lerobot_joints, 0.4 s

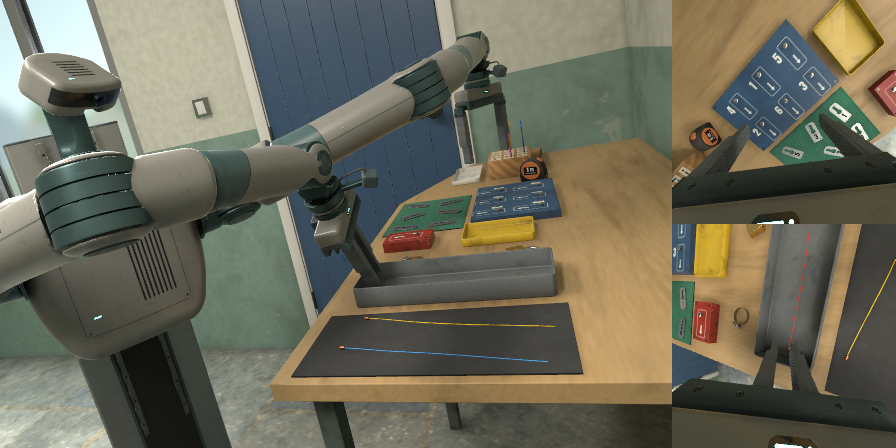R joints 104 -22 -93 92 -80 56 -102, 308 381 847, -14 40 -90, 56 -72 -41, 21. L joints 115 52 68 62 77 98 62, 162 907 946, 0 0 -100, 0 -100 0, 128. Torso joints 522. Camera 1046 -113 1185, -83 50 -25, 55 80 -22
{"right_j1.pos": 103.8, "right_j2.pos": -22.4, "right_j3.pos": -93.1, "right_j4.pos": 92.3, "right_j5.pos": -80.1, "right_j6.pos": 56.0, "right_j7.pos": -102.0, "right_grip.pos": 16, "left_j1.pos": 115.1, "left_j2.pos": 51.6, "left_j3.pos": 68.1, "left_j4.pos": 62.0, "left_j5.pos": 77.3, "left_j6.pos": 98.5, "left_j7.pos": 62.5, "left_grip.pos": 100, "t1.pos": 522.3}

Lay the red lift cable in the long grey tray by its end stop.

{"right_j1.pos": 108.9, "right_j2.pos": -18.1, "right_j3.pos": -84.4, "right_j4.pos": 91.3, "right_j5.pos": -72.8, "right_j6.pos": 63.8, "right_j7.pos": -106.3, "right_grip.pos": 31, "left_j1.pos": 115.2, "left_j2.pos": 51.6, "left_j3.pos": 68.1, "left_j4.pos": 62.0, "left_j5.pos": 77.3, "left_j6.pos": 98.5, "left_j7.pos": 62.5, "left_grip.pos": 100, "t1.pos": 522.2}
